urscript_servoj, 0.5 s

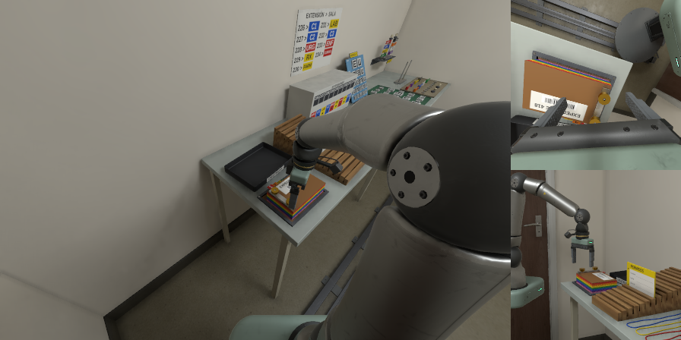R joints 9 6 11 117 -1 58 117, 437 11 113, 0 1 -100, -91 42 1, 110. Torso joints 370. Base. Head 0 42. Camera 16 150 589, 74 0 -67, 0 -100 0
servoj([0.1572, 0.0965, 0.1916, 2.0369, -0.0152, 1.0139, 2.0422])
rq_move(0)
set_torso([0.370])
set_base([0.000, 0.000, 0.0000])
set_head([-0.0011, 0.7317])

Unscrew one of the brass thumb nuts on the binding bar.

servoj([0.3041, 0.0875, 0.3873, 2.0619, -0.0333, 1.0001, 2.5349])
